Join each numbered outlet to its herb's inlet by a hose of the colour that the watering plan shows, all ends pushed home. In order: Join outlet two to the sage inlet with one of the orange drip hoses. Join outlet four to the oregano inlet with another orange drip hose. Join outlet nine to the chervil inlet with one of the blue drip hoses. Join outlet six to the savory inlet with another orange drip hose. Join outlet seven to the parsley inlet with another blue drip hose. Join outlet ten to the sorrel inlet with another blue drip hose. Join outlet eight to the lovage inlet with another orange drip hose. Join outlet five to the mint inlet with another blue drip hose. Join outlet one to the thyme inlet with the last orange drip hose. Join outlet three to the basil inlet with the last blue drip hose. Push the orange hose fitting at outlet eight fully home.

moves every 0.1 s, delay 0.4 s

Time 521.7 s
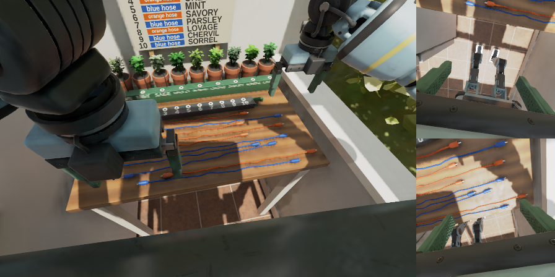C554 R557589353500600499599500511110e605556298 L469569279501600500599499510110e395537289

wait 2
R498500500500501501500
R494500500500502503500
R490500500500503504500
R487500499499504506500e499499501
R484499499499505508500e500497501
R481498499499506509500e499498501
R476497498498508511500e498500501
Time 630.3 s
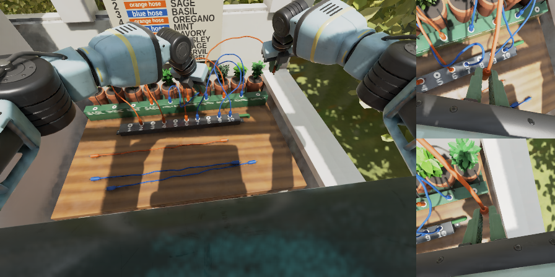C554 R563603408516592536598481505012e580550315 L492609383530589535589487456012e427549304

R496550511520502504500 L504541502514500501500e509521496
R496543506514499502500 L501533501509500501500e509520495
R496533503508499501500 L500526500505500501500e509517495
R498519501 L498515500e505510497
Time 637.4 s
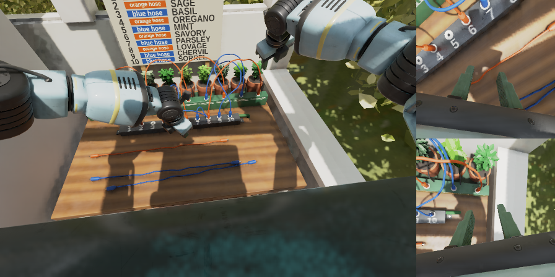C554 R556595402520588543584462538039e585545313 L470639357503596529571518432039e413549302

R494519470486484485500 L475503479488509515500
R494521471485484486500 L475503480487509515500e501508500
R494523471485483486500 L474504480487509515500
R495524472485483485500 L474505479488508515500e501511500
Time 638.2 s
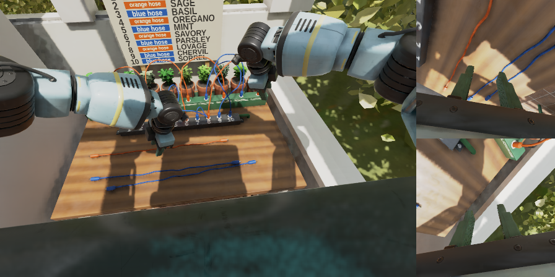C554 R550609375544588519534464587039e583544314 L448641338462593499541515410039e415547302

R495526472485484486500 L468506474489507514500
R493530467487485487500 L463505472492506511500
R492536460490488490500 L461506469495503506500
R491540457494493494500e488522500 L463506470498501502500e463504487
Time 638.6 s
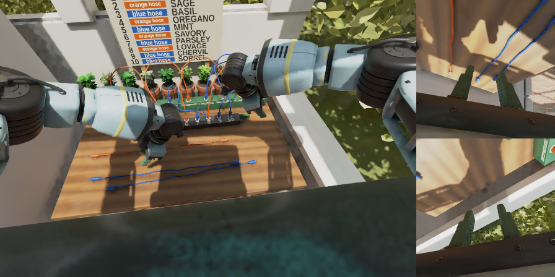C554 R547619364559580514504480598039e576548316 L437643329441580490526507404039e415553302

R491539458 L468506473e463504485
R493533464499500499500 L473505477
R495525472 L479503483
R497516482 L487502490
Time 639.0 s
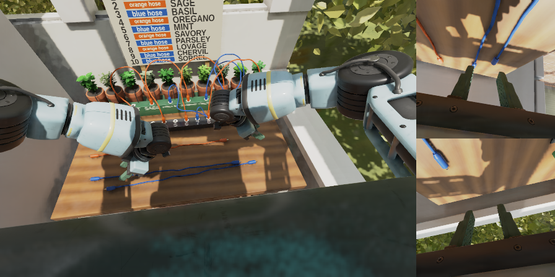C554 R544633348569571513483499598039e570556317 L420645317431571487519500402039e408555300

R499507493
L499500499
hold
hold
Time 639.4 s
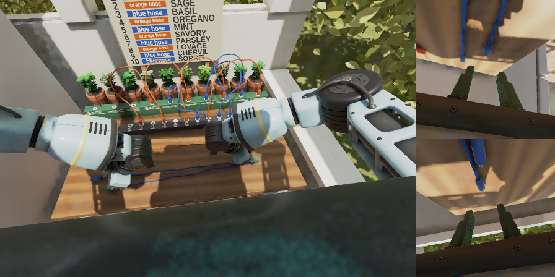C554 R541646334570570513481500598039e566565316 L410647309430571487518500402039e395556295

hold
hold
R500499499
L500499500
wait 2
R500502501500500500484 L501502500500500500484
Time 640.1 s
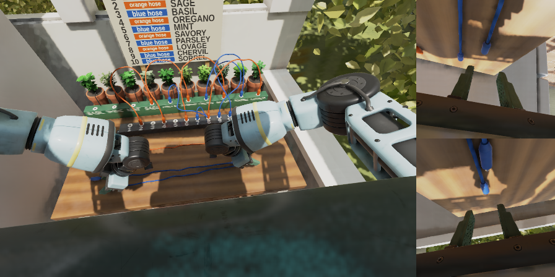C554 R541647333570570513482500598039e566566316 L409647308430571487519500402039e394556294

R500510503 L501509503e500511499
R500519505 L501517506e500520498
R500521505 L499520505500501500500e502520498
R500518503 L500518503
